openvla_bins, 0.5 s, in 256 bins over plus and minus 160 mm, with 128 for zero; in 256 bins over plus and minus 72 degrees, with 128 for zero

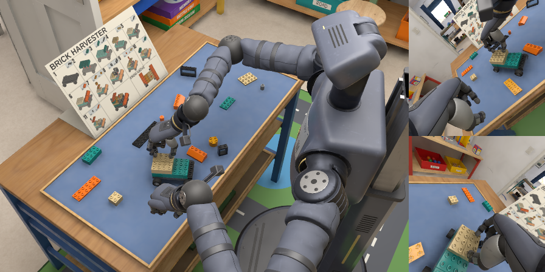R -128 58 1293, 1 67 74, -100 -6 6, 20, tips 15 24 124, 15 74 125, 7 44 67, -10 42 60, -21 41 54. L -89 201 1116, 0 65 76, 77 49 -42, 9, tips 15 -30 124, 15 -64 126, 7 -44 74, -10 -41 66, -21 -39 59. Base. Camera 1859, 0 -65 -76

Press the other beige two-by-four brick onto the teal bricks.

128 131 131 128 128 128 13 128 131 128 128 125 128 128 129 126 128 129 126 128 128 126 128 128 128 128 128 128 23 128 128 128 128 128 128 128 128 128 128 128 128 128 128 128 128 128 128
